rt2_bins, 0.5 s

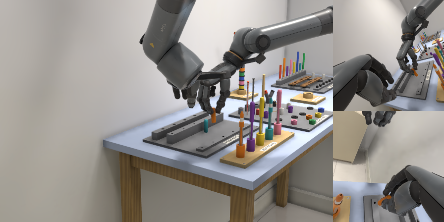R 510 -108 127, 0 5 -100, 69 72 4, 7, tips 16 36 123, 25 60 124, 6 59 125, -13 41 63. L 487 87 207, 17 -48 -86, -50 71 -50, 14, tips 17 -32 124, 25 -62 124, 6 -62 125, -14 -63 121. Camera -12 1062 491, 48 -83 -28, -87 -50 -1

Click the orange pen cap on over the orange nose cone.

0 68 140 174 136 128 158 255 128 128 128 128 128 128 128 128 128 128 128 128 128 128 128 128 128 128 218 128 128 128 128 128 128 128 128 128 128 128 128
